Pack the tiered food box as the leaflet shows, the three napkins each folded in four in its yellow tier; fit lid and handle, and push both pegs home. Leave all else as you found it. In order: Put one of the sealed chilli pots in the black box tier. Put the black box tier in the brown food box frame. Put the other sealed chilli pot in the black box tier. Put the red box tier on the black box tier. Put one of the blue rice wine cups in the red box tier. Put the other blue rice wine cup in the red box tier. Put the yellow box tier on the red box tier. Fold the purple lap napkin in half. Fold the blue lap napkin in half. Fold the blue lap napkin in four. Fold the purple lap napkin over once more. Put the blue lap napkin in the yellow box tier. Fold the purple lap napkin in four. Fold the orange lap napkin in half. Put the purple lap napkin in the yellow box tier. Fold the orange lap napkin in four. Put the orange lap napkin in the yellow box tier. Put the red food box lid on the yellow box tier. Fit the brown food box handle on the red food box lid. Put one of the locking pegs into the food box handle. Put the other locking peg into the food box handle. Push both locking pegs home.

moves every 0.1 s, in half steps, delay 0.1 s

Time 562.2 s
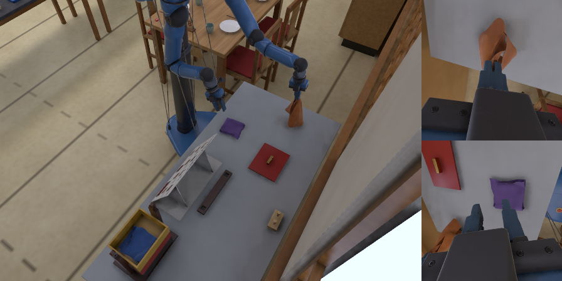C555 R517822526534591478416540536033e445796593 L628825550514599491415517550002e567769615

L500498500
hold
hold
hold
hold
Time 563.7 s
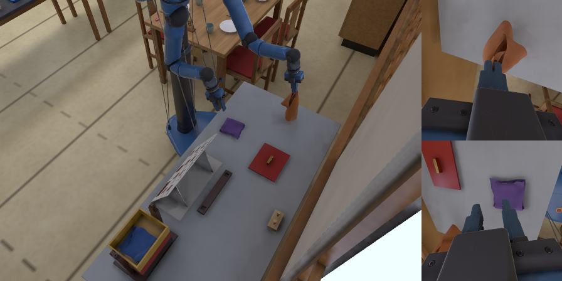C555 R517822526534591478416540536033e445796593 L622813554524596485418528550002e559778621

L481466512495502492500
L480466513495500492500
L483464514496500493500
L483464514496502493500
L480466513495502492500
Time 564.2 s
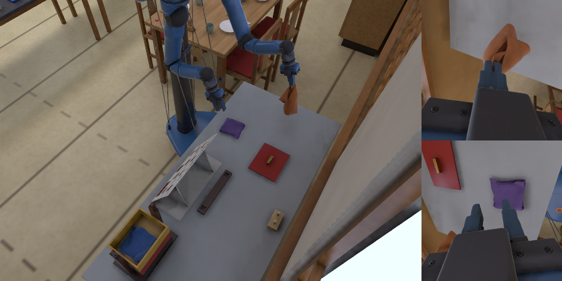C555 R517822526534591478416540536033e445796593 L618804558530593480421536550002e554783625

L478468514496502490500
L477470517496502490500
L476472518495500492500
L474474519495500492500
L474476519495500492500
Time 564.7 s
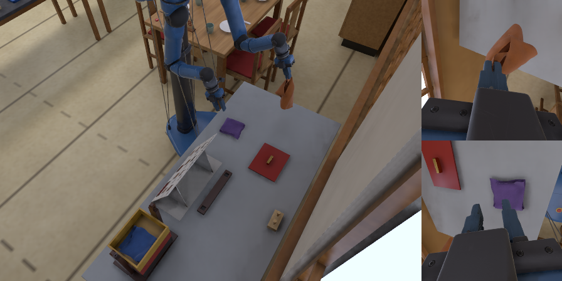C555 R517822526534591478416540536033e445796593 L610794563539589475426546548002e548788631

L472480520495500492500
L471484521495500492500
L469486522495500492500
L469486522495500492500
L469486522494500490500
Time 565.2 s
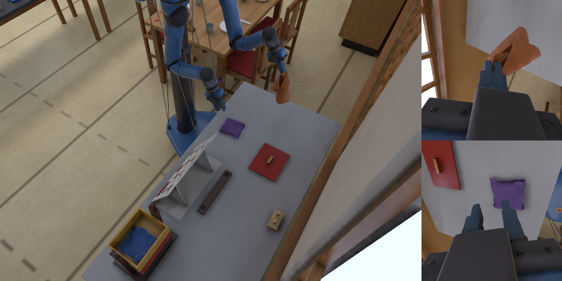C555 R517822526534591478416540536033e445796593 L603790569545584470429554546002e542792636

L469486522494500490500
L469486522495500492500
L472488520496500493500
L476490518496500493500
L480492513497500492500
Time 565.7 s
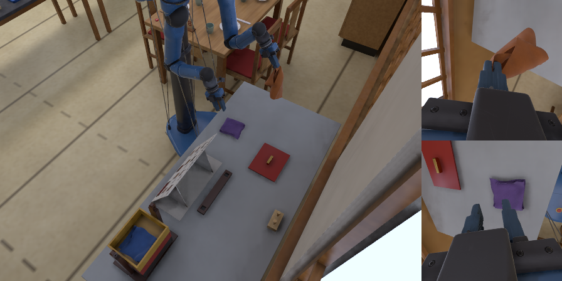C555 R517822526534591478416540536033e445796593 L595787575552578466434562543002e535795644

L485492510
L492496505499500498500
hold
L500500500
hold
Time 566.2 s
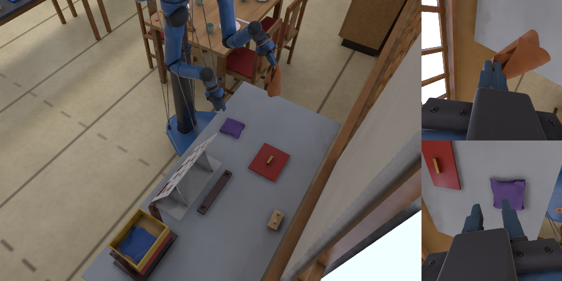C555 R517822526534591477416540536033e445796593 L592785577554576465436565542002e532797647

hold
hold
hold
hold
hold
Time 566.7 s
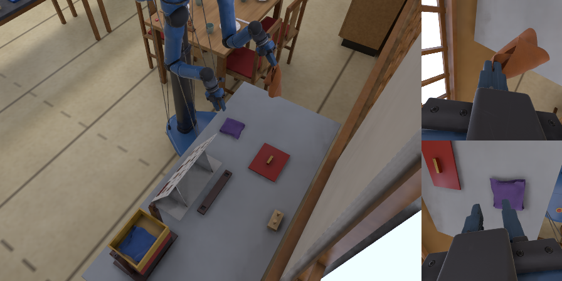C555 R517822526534591477416540536033e445796593 L592785577554576465436565542002e532797647

hold
hold
hold
hold
hold
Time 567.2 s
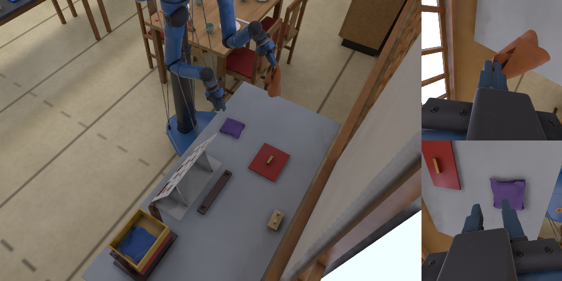C555 R517822526534591478416540536033e445796593 L592785577554576465436564542002e532797647

hold
hold
hold
hold
hold
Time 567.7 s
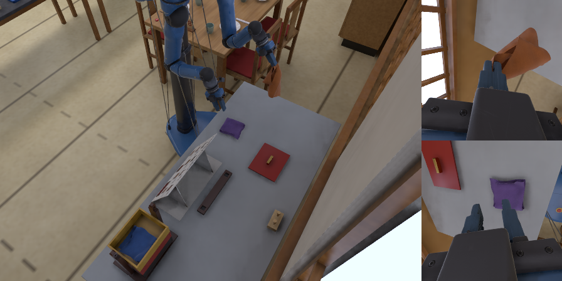C555 R517822526534591477416540536033e445796593 L592785577554576465436564542002e532797647

hold
hold
hold
hold
hold
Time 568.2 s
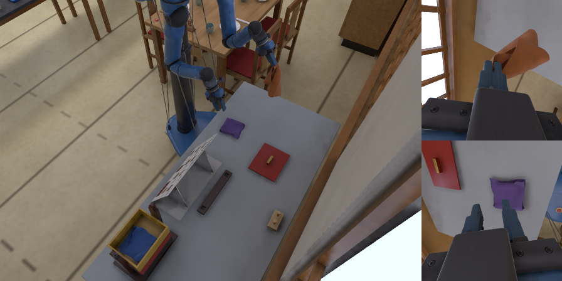C555 R517822526534591477416540536033e445796593 L592785577554576465436564542002e532797647

R501500502502500499503
R508502505505500497500
R514504508513502494500
R520506513520504490500
R528508518523504488500
R532510520527504487500
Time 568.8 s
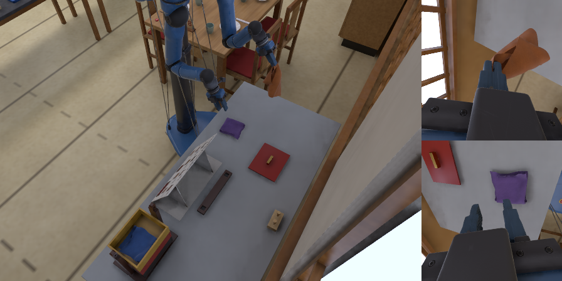C555 R521823528539591487419541542036e448797591 L592785577554576465436564542002e532797647

R536510522531504485500
R536510522533506484500
R536508522533506484503
R534508523533504484500
R536508522533504484500
